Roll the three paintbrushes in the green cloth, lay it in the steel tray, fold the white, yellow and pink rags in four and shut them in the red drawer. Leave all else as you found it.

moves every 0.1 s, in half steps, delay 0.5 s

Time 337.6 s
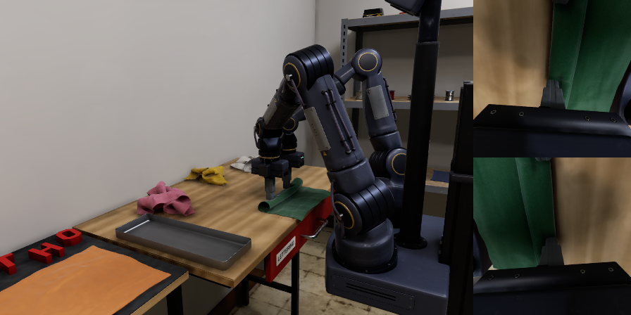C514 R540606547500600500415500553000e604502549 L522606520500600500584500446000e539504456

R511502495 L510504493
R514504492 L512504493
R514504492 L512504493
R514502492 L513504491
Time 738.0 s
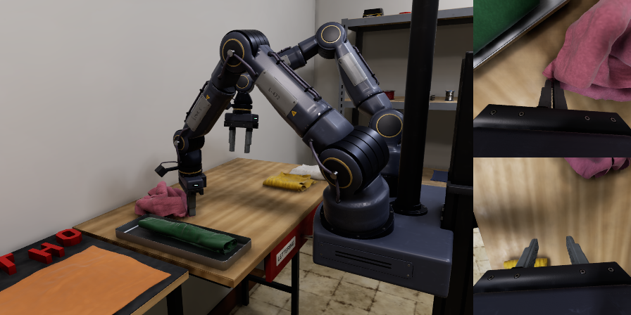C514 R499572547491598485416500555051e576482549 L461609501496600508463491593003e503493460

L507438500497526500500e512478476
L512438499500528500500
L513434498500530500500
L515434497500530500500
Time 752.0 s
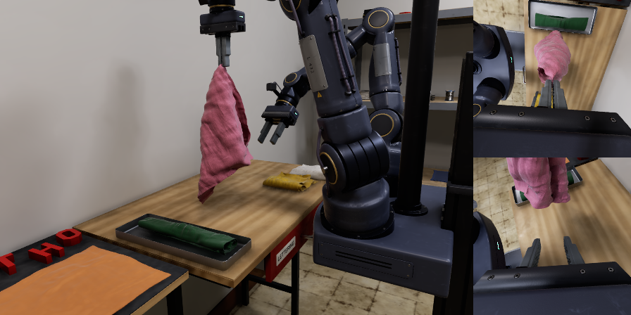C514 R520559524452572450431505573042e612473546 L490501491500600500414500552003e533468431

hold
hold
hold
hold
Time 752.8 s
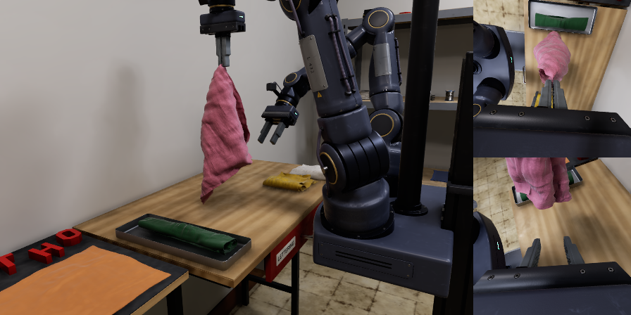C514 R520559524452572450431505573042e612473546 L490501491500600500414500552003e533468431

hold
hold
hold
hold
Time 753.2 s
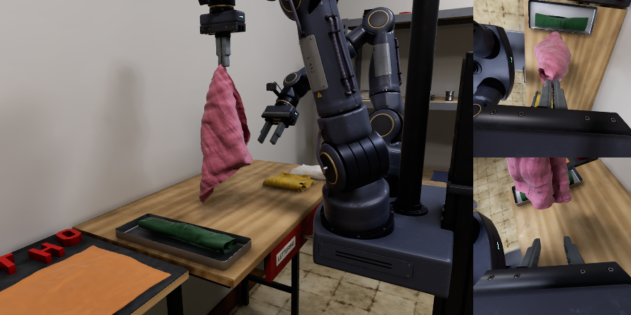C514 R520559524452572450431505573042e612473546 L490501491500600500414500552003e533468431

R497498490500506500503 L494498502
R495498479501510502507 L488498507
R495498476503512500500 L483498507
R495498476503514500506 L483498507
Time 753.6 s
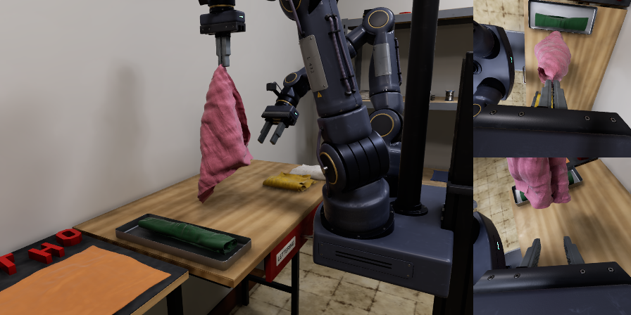C514 R520559524452572450431505573042e612473546 L490501491500600500414500552003e533468431

R495496476501514502500 L484498509
R496498478501512502504 L486498508
R493498478501512502500 L485498506
R493498478503514500505 L485498506
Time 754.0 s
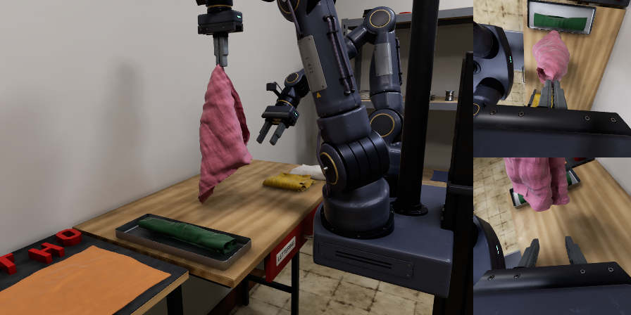C514 R519559521449572452435504576049e613472546 L488501492500600500414500552003e532469433

R493498478503514500500 L483498507
R495498476501512502504 L484498509
R495498479502512503500 L484498509501500502500
R496498478504514502504 L486498508
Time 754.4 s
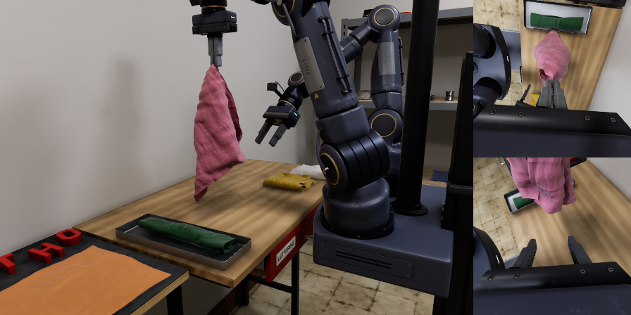C514 R517559516445572459443503582057e614472543 L484500494500600500414500552003e530470437

R495498476503512500500 L485496506
R493498478501512502500 L485498506
R496498488
R501498494 L500498500
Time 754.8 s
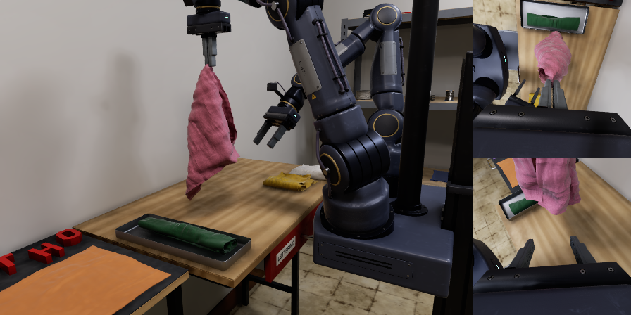C514 R516559512440572466451501587066e614471542 L480500496500600500414500552003e528471441

hold
hold
hold
hold
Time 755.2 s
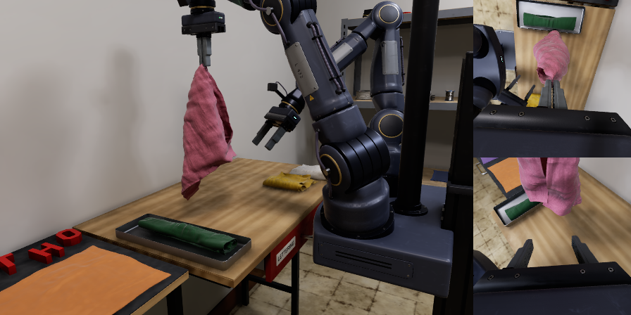C514 R514559507437572472459499591070e613470539 L477500498500600500414500552003e525473445

hold
hold
hold
hold
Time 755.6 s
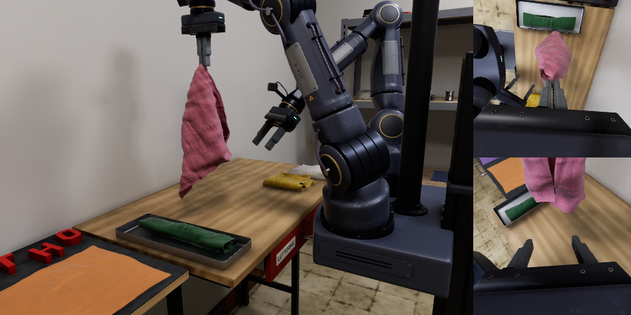C514 R514559507437572472460499591070e613470538 L477500498500600500414500552003e525473445

hold
hold
hold
hold
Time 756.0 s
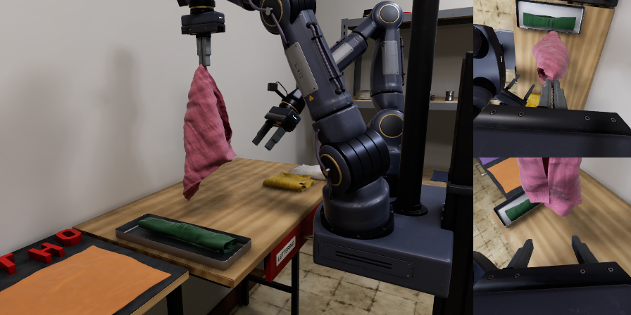C514 R514559507437572472460499591070e613470538 L477500498500600500414500552003e525473445

hold
hold
hold
hold
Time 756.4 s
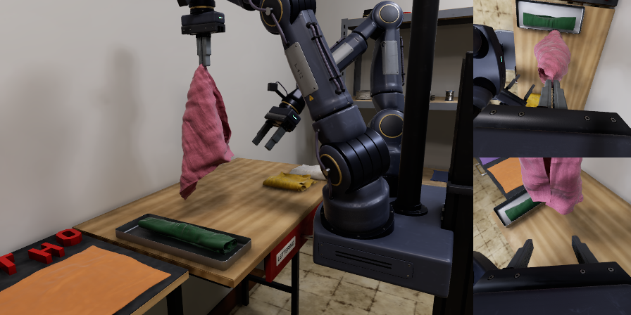C514 R514559507437572472459499591070e613470538 L477500498500600500414500552003e525473445

hold
hold
hold
hold
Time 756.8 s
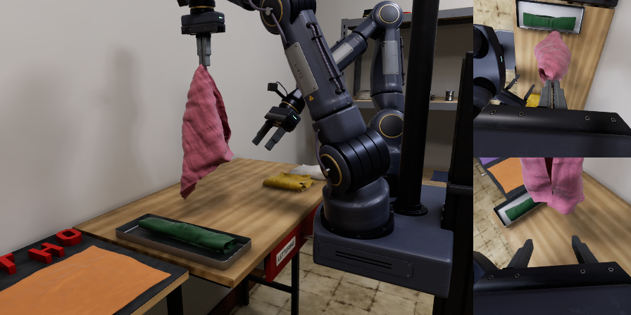C514 R514559507437572472459499591070e613470538 L477500498500600500414500552003e525473445

hold
hold
hold
hold
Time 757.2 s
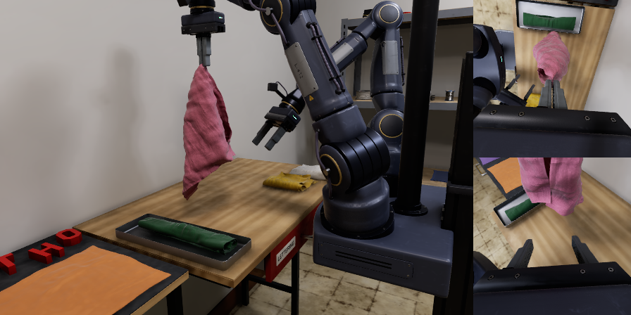C514 R514559507437572472459499591070e613470538 L477500498500600500414500552003e525473445

hold
hold
hold
hold
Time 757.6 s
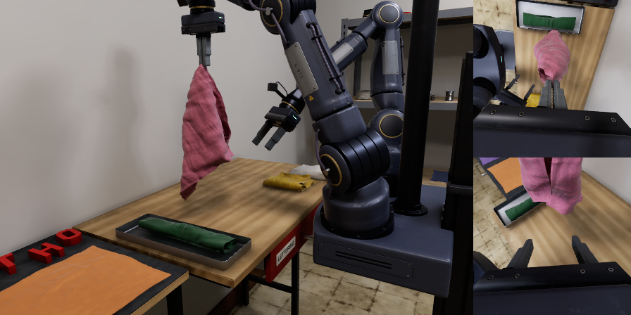C514 R514559507437572472459499591070e613470538 L477500498500600500414500552003e525473445

hold
hold
hold
R496502501507498510497 L502500499500490500500
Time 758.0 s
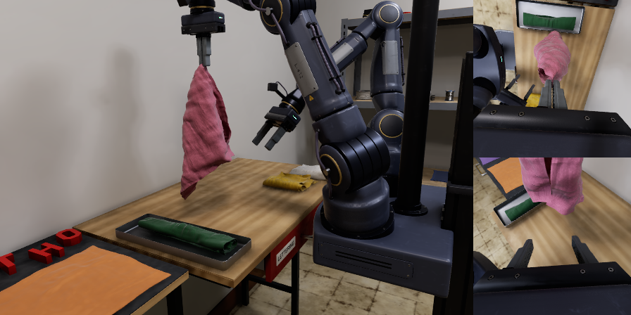C514 R514559507437572472459499591070e613470538 L477500498500600500414500552003e525473445

R488504504513494521495 L502502499500482500500
R484506505514492527500 L500502497500480500500
R485508506514494527500 L500500497500478500500
R486506505515494524496 L500500497500478500500
R485504503515492524494 L502502496500480500500
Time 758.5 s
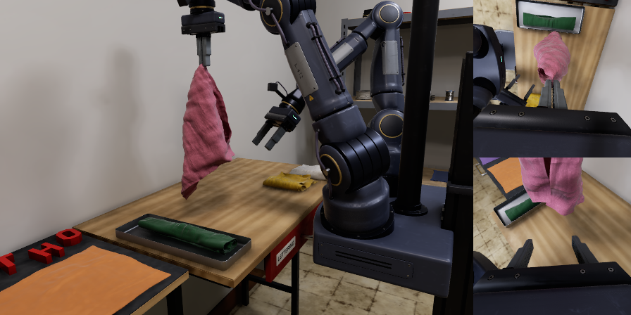C514 R514559507437572472459499591070e613470538 L477500498500600500414500552003e525473445

R485504503514492527500 L502502496500480500500
R484506505514492527500 L500502497500478500500
R484506505514492527500 L500502497500478500500
R485506506514494527495 L500502497500478500500
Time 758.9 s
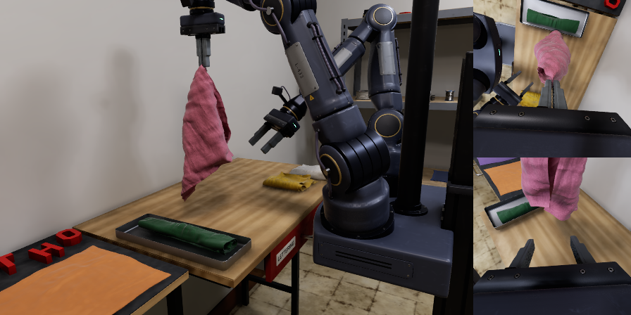C514 R511560509426563476457483589065e609471543 L476500498500600500408500539003e525473445

R486506505515494524500 L502500496500480500500
R486504505515494524497e454530536 L502500496500480500500
R486506505513494525500e454536539 L500500497500480500500
R486506505514492527497e453540534 L502502499500478500500
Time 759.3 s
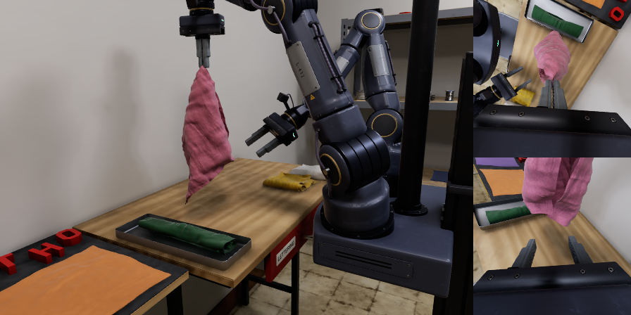C514 R507562510417551478457465583059e603475549 L476501497500600500403500524003e526473445

R484506505516492525500e455542533 L500502497500478500500
R484504505515494524500e456542532 L502500496501480502500
R486506505514494527500e456546532 L502502496501480502500
R486506505514492527495 L502502496500480500500
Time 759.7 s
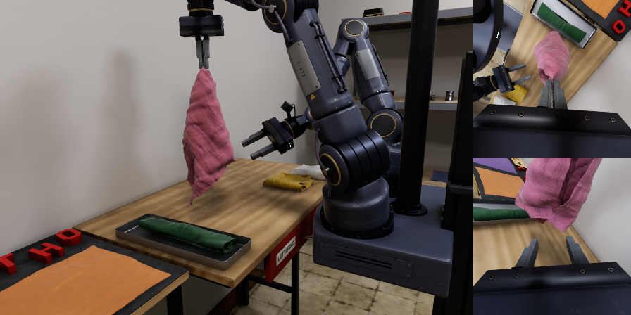C514 R504563511410537478461448576051e593480556 L476502497500600500400500508003e527473445

R485506506514492527500 L500502497500478500500
R484506505516492525497 L500500497500478500500
R484506505515494524500 L502500496500478500500
R486504505512494523500 L502502496500480500500
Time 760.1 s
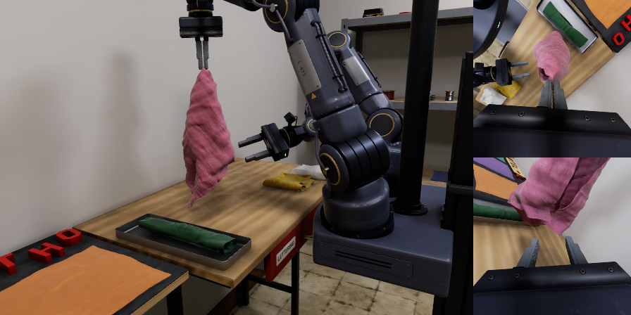C514 R500565513405520476469432567048e581491565 L476502497500600500400500490003e528472444

R494502502509496516500 L500500497500488500500
hold
hold
L503500498
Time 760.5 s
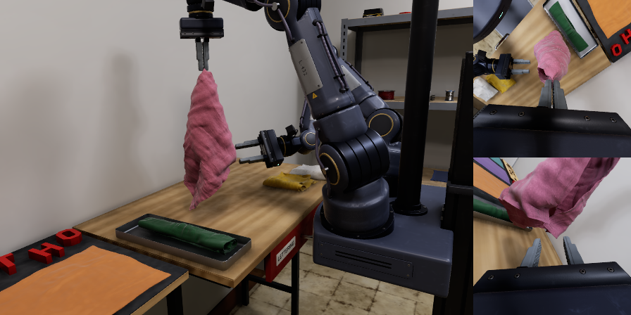C514 R497566514404506472478421558040e576499569 L476503496500600500403500476003e528472445

hold
hold
hold
hold
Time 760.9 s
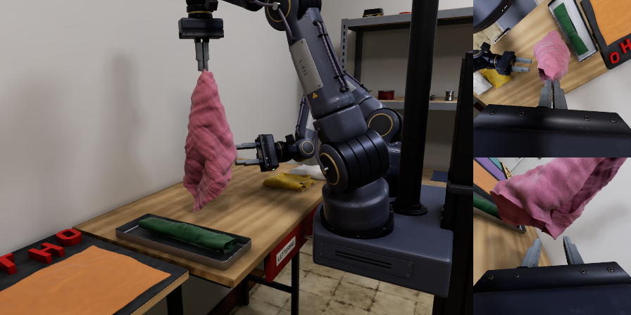C514 R495567515405497470486416552040e572504571 L475503496500600500405500467003e528472445

hold
hold
hold
hold
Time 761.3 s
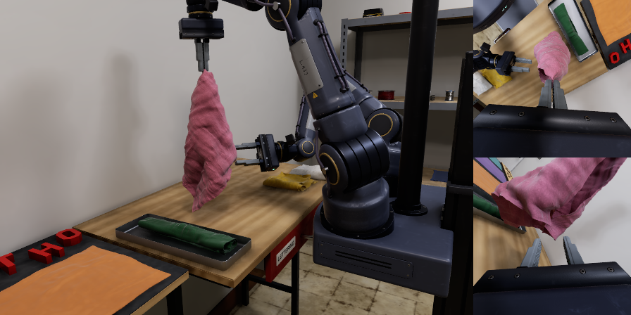C514 R495567515405497470486416552040e572504571 L476503496500600500405500468003e528472445

hold
hold
hold
hold
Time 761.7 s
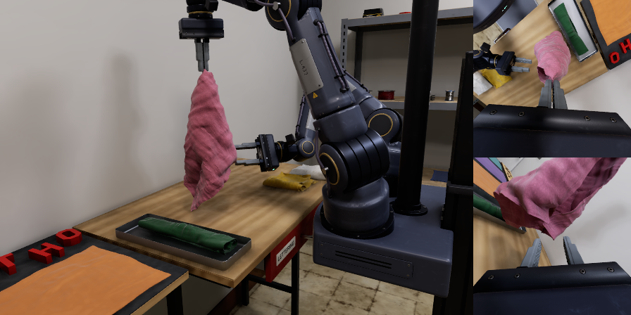C514 R495567515405497470486416552040e572504571 L476503496500600500405500468003e528472445

hold
hold
hold
hold
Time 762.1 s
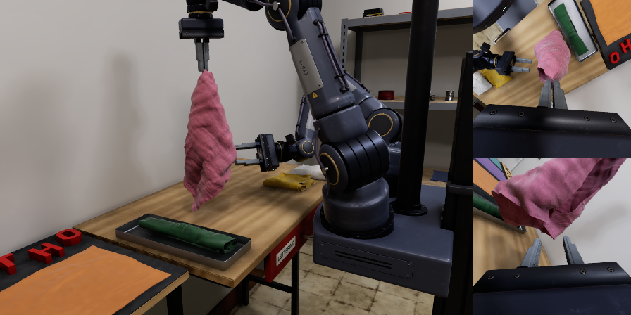C514 R495567515405497470486416552040e572504571 L476503496500600500405500468003e528472445

hold
hold
hold
hold
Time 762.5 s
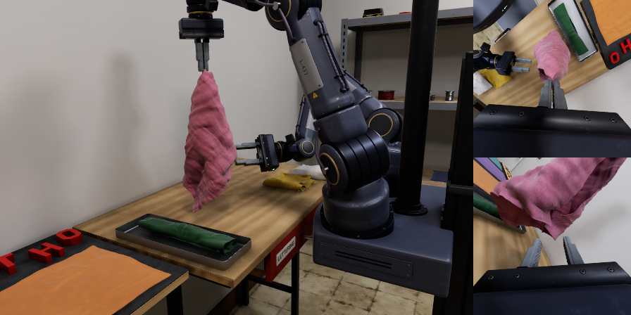C514 R495567515405497470486416552040e572504571 L476503496500600500405500468003e528472445

hold
hold
hold
hold
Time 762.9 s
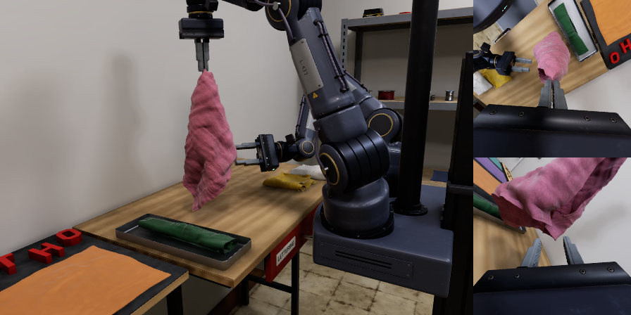C514 R495567515405497470486416552040e572504571 L476503496500600500405500468003e528472445

hold
hold
R489500488500500500497
R476502478500500500496
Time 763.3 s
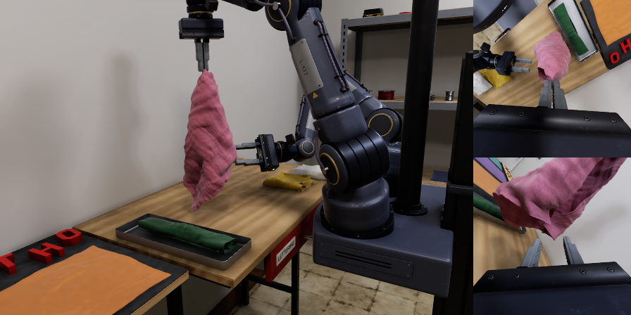C514 R495567515405497470486416552040e572504571 L476503496500600500405500468003e528472445

R472502476
R476500481
R478500484
R478498487
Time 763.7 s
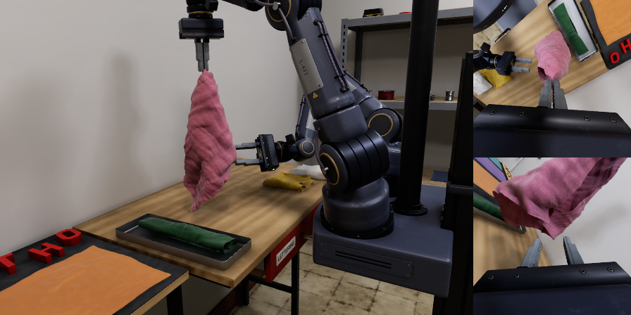C514 R495567515405497470486416552040e572504571 L476503496500600500405500468003e528472445

R479496488
R481498491500500500496
R481498494
R482496496
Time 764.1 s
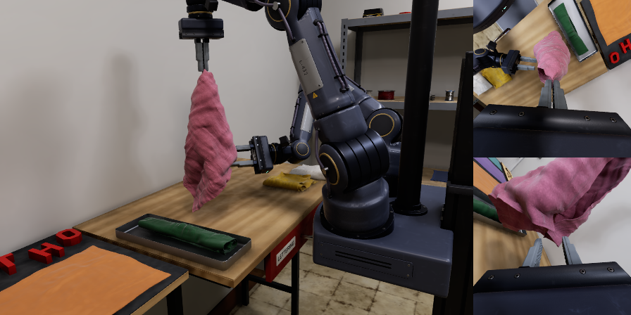C514 R489567510405497470486416552036e567506569 L476503496500600500405500468003e528472445

hold
hold
hold
hold
